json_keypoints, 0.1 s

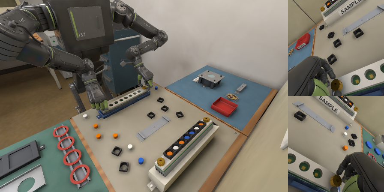R 348 -110 42, -1 0 -100, 100 -10 -1, 15, tips 17 26 107, 17 68 108, 6 44 74, -10 40 66, -22 39 60. L 350 171 43, 1 -1 -100, -98 -20 -1, 15, tips 17 -26 106, 17 -68 107, 6 -44 74, -10 -40 66, -21 -39 60. Base. Camera 870 -289 520, -60 52 -61, 65 76 1
{"right": {"points": [348.9, -110.1, 162.4, 330.9, -108.5, 42.5, 365.6, -112.0, 42.3], "thumb": [16.8, 25.9, 106.8], "index": [17.2, 68.1, 107.8], "middle": [6.1, 43.6, 74.1], "ring": [-9.5, 39.9, 65.7], "little": [-21.7, 38.6, 60.0]}, "left": {"points": [348.7, 172.3, 163.4, 332.4, 167.8, 43.3, 366.7, 174.8, 43.5], "thumb": [17.1, -25.8, 106.1], "index": [17.2, -67.8, 107.4], "middle": [6.3, -43.9, 73.8], "ring": [-9.8, -40.1, 66.0], "little": [-21.2, -38.7, 60.0]}, "base": [0.0, 0.0, 0.000]}

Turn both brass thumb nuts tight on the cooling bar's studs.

{"right": {"points": [348.0, -110.7, 162.4, 333.5, -110.6, 42.4, 363.1, -111.0, 42.5], "thumb": [17.6, 29.0, 106.7], "index": [18.2, 63.1, 107.8], "middle": [6.1, 43.7, 73.7], "little": [-21.5, 38.6, 60.0]}, "left": {"points": [348.7, 169.7, 162.6, 335.2, 165.6, 42.5, 363.7, 174.3, 42.7], "thumb": [17.9, -28.4, 105.8], "index": [17.2, -62.8, 107.4], "middle": [6.4, -43.9, 73.9], "ring": [-9.9, -40.1, 65.5], "little": [-20.9, -38.6, 60.0]}, "base": [-0.1, 0.0, 0.001]}
